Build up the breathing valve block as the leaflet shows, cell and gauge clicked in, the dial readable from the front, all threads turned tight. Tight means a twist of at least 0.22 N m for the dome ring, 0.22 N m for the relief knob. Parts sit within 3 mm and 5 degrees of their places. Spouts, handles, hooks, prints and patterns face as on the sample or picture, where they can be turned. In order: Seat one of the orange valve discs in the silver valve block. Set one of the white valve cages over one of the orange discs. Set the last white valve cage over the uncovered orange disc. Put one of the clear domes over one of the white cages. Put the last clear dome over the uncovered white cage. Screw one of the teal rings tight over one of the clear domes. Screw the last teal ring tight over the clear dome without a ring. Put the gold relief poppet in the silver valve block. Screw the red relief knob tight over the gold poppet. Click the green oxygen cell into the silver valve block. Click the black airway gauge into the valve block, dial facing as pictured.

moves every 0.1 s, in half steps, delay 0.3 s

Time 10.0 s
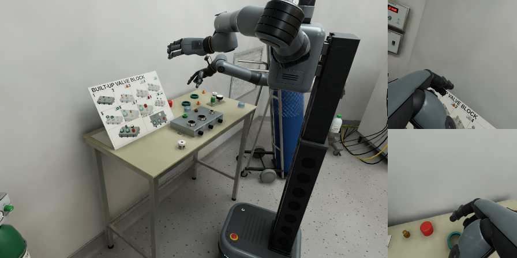C528 R505622630449577462458517589057t517494624i528592625m506544575r487541567e627603609 L491553527467548581594511532096t517513622i529394623m506393625r482393621e551513414

R529536534t500510500i499489500
R532544539t500510500i500495500
R533550541t500509500i500495500
R531554541t500508500
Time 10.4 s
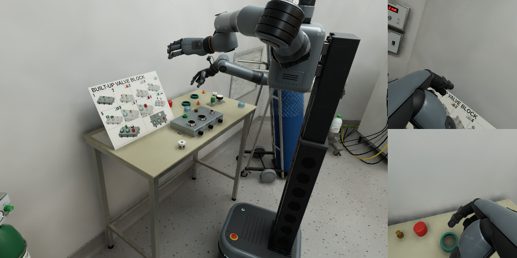C528 R509624635449577462458517589040t517506624i527581625m506544575r487541567e630603610 L491552527467548581594511532096t517513622i529394623m506393625r482393621e551513414

R531554541t500500499i500494499
R528550536t501515497i499481495m500500498r500500498
R525546531t500502500i500501500m500501500r500499500
R521538526t500510499i499494499m500500499r500500499
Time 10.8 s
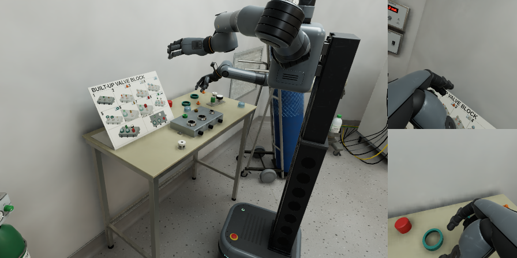C528 R517637645449577461458517589026t517516624i526574625m506544575r487541567e637602610 L491552527467548581594511532096t517513622i529394623m506393625r482393621e551513414

R512532517t499496501i501510502m500500501r500500501
R504528509
R500520502
R496512499
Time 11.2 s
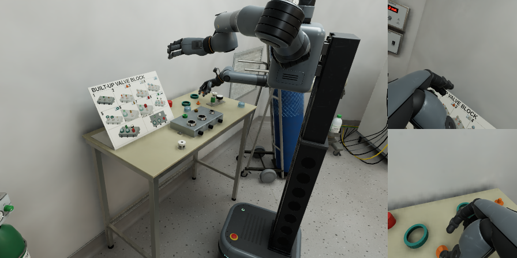C528 R521645650449577461458517589016t517523623i525567624m506544574r487540566e639601610 L491552527466548581594511532096t517513622i529394623m506393625r482393621e551513414

R499506498
hold
hold
hold
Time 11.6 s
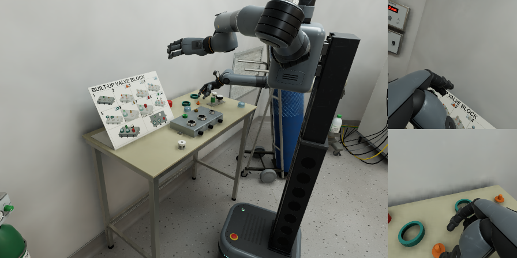C528 R521649651449577462458517589023t517519624i526573625m506544575r487540567e638602610 L491552527466548581594511532096t517513622i529394623m506393625r482393621e551513414

R493508496t500504500i500498500
R486518490t500506500i499492500
R481526485t500506500i499491500e483506496
R480530483t500505500i499495500
R483524486t500504500i500496500
